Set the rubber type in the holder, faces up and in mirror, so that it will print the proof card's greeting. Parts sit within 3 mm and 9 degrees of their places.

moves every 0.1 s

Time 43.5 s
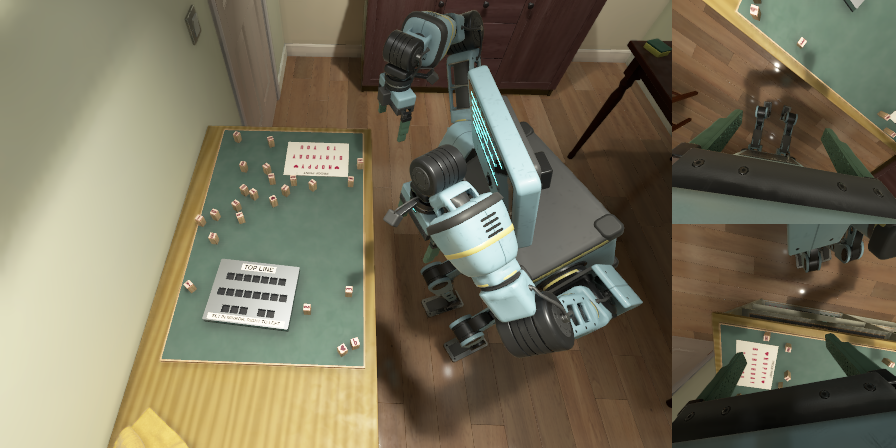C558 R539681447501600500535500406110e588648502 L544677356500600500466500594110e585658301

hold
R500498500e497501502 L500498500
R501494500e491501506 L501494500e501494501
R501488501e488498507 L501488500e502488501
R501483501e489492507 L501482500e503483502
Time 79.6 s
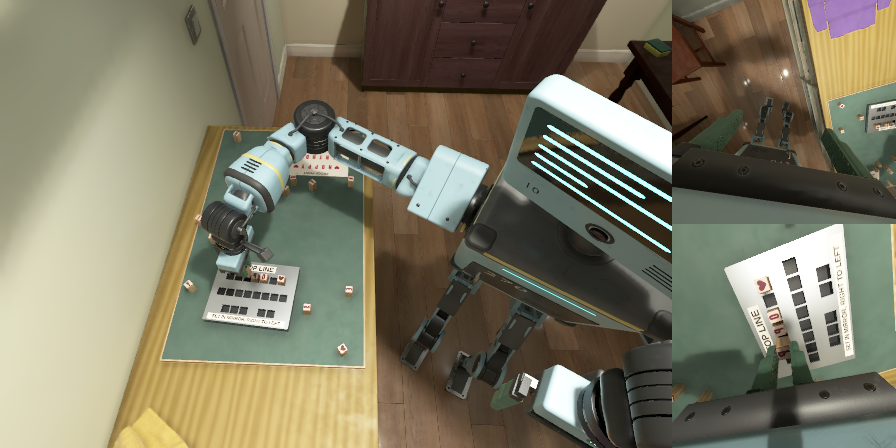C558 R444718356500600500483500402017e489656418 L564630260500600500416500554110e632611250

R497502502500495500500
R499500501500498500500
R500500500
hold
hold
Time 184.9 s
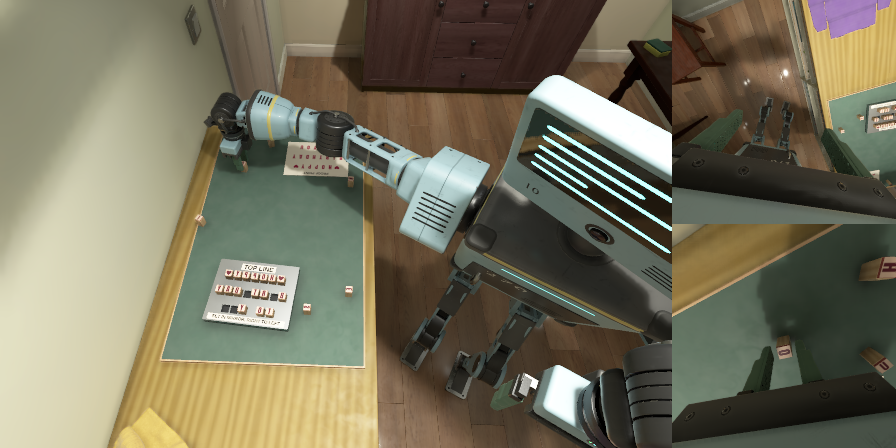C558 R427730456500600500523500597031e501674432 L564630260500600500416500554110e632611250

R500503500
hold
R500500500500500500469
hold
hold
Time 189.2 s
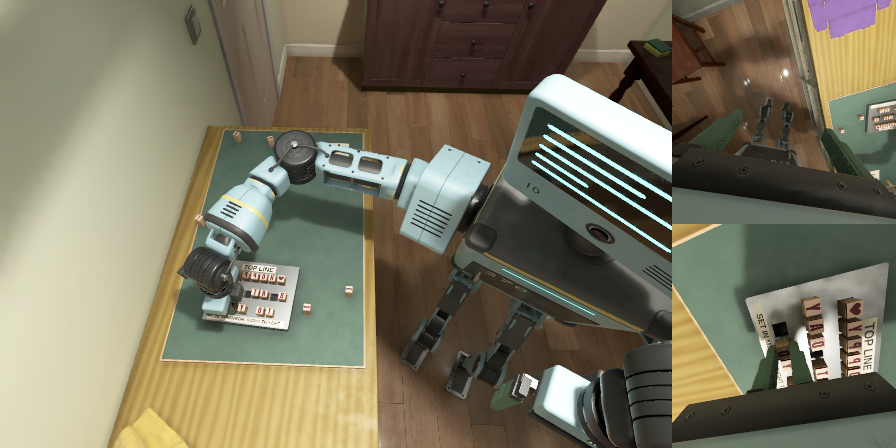C558 R437728335500600500513500599017e480660398 L564630260500600500416500554110e632611250

hold
R500502500
hold
hold
R500502500500500499514
hold
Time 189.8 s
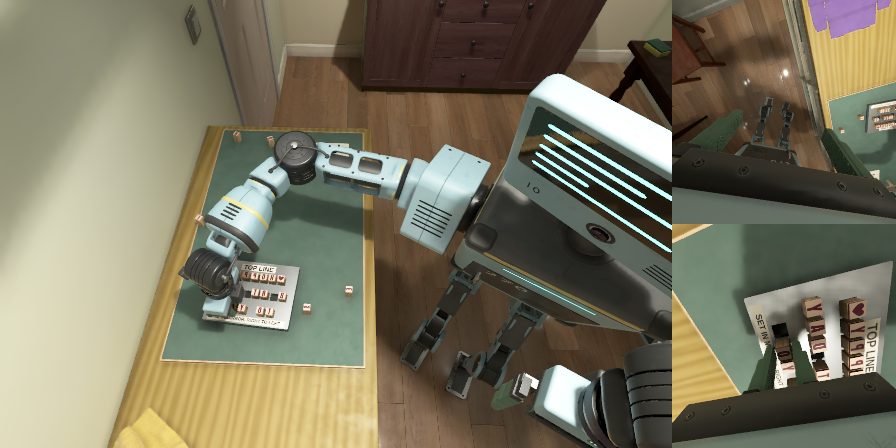C558 R437729335500600500513500599030e479660397 L564630260500600500416500554110e632611250

hold
hold
hold
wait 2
R500495500
R500489501
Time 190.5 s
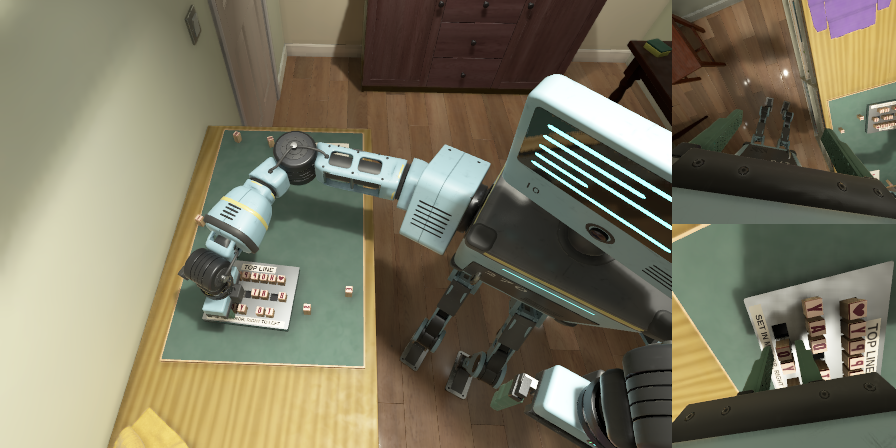C558 R437729335501600500513500599031e480660397 L564630260500600500416500554110e632611250

R500484501
R500481504500498500500
R501484513500495501500
R501488524500490501500
R502494539500484500500
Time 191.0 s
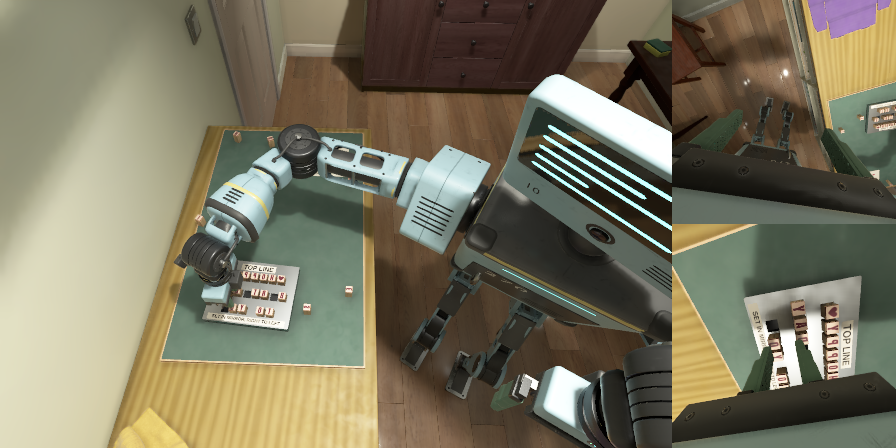C558 R437721339500600500507500600031e482660404 L564630260500600500416500554110e632611250

R502499551500479500500
R503501559500476500500
R503500562500475500500
R503500563501474500500
R504501563501474500500
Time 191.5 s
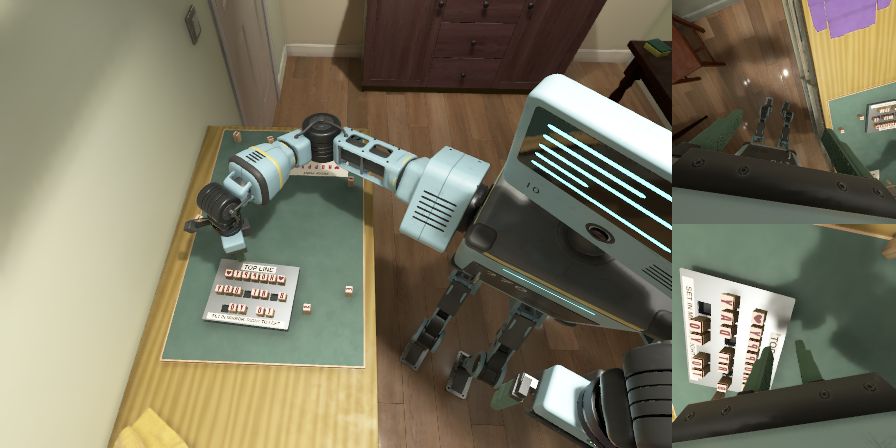C558 R439720373500600500461500592031e495671426 L564630260500600500416500554110e632611250

R504501563501474500500
R503500563500474500500e528512526
R503500563500474501500
R503501563501473501500
R503501562501473500500
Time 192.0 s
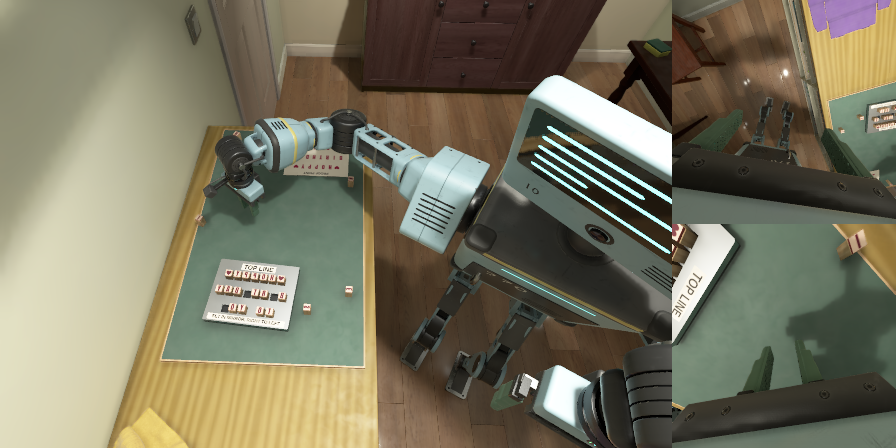C558 R442720404500600499425500566031e511679440 L564630260500600500416500554110e632611250

R503501562501474500500
R503501563501474501500
R503500563501473501500
R503500563501473500500
R503501562501474500500
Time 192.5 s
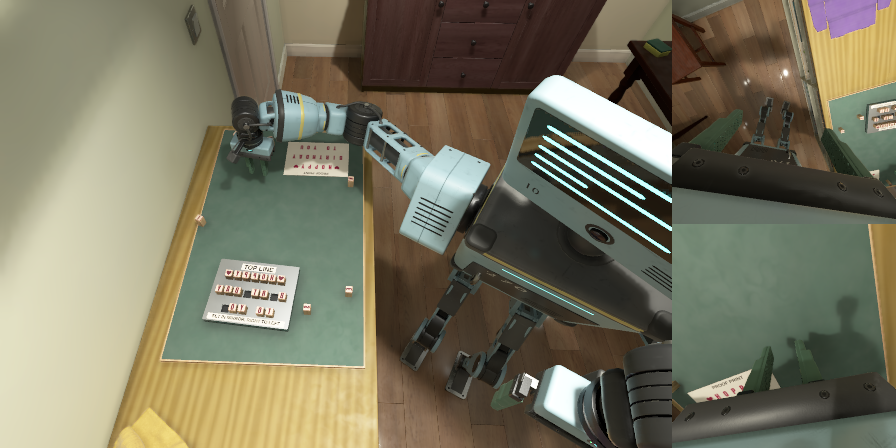C558 R444720442500600500401500517031e520677446 L564630260500600500416500554110e632611250

R502502562501474500500
R502503562501474501500
R502505558500475501500
R502507552501478500500
R501508541501482500500
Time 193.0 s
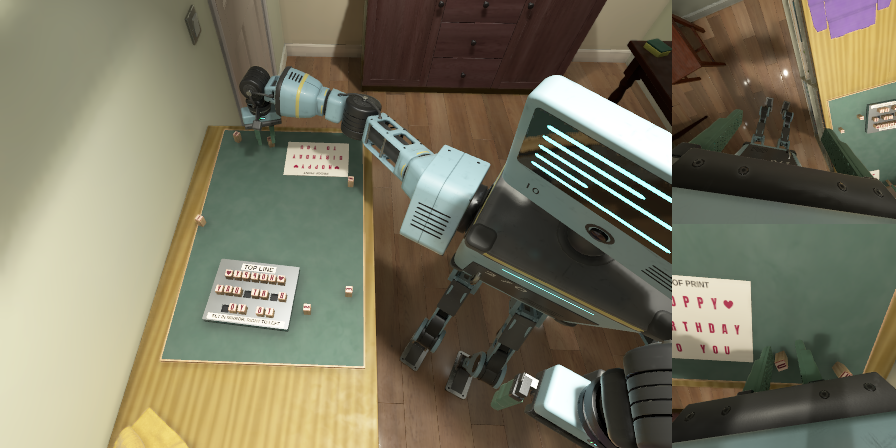C558 R447722475500600499404500471031e517672445 L564630260500600500416500554110e632611250

R500508529501487501500
R499506516501493501500
R499503506501497500500
hold
hold
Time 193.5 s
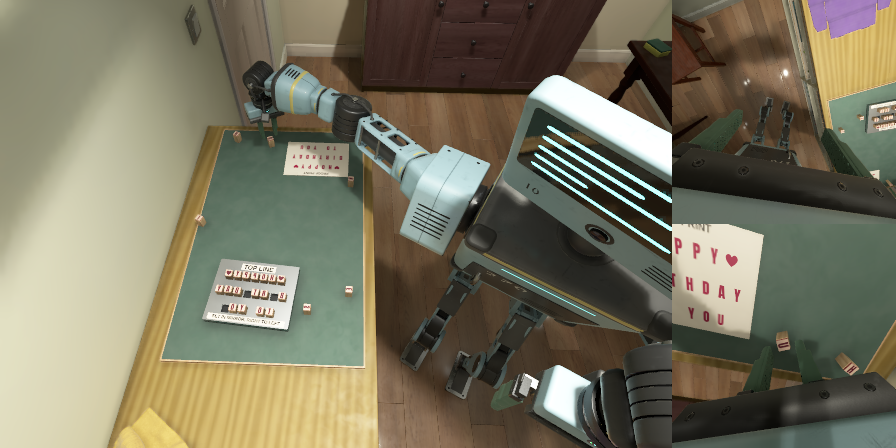C558 R447724484500600500409500459031e512670442 L564630260500600500416500554110e632611250

hold
hold
R500504500500499500500
R500508501
R500511501
